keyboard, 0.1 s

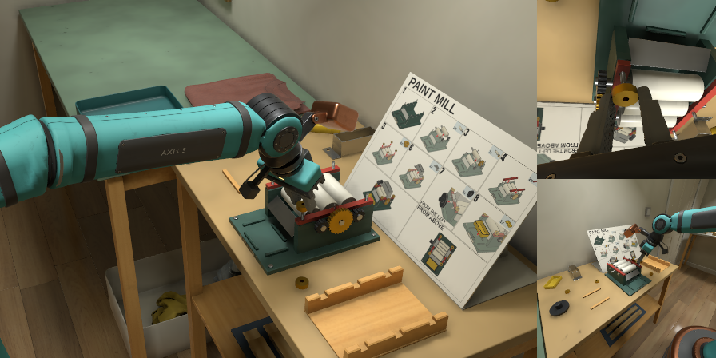R 70 714 1017, 28 90 33, -76 0 65, 24. Camera 844, 0 55 84, 100 -1 0

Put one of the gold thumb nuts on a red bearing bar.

> f1 x24
